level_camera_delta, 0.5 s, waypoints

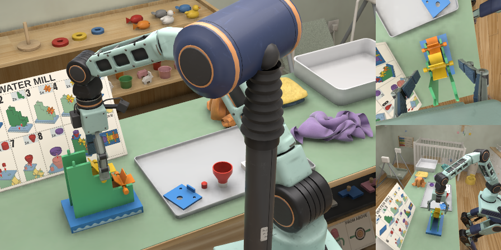R -267 911 1253, 0 100 0, 37 0 -93, 114. Base. Camera 1070, -2 54 84, 100 3 0

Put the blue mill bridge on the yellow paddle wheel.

R549456511500532500460
